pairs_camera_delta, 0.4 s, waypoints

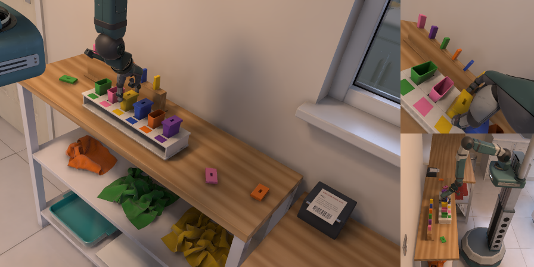R -229 -127 1208, -20 78 60, 55 -42 72, 41, tips 15 9 125, 15 86 125, 6 45 62. Camera 737, 15 -80 -58

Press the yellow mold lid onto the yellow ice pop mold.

position x=-3 y=-8 z=-17 grip=+1 thumb thumb_x=+0 thumb_y=-1 thumb_z=+0 index index_x=+0 index_y=+0 index_z=+0 middle middle_x=+0 middle_y=-2 middle_z=+11
